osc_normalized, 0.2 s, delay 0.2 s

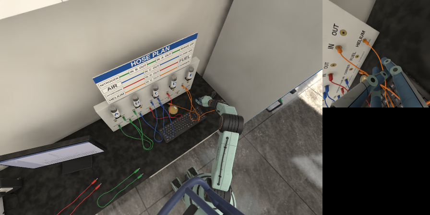R 550 -400 122, 77 -1 -64, -64 0 -77, 30, tips 0 28 135, 16 14 155, -18 9 155. Base. Camera 168 242 1216, 39 -26 -89, -53 -85 1

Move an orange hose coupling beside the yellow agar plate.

[0.000, 0.000, 0.000, 0.000, 0.000, 0.000, 0.75, 0.000, -0.102, 0.069, -0.013, -0.026, -0.114, 0.037, -0.014, -0.113, 0.000, 0.000, 0.000]
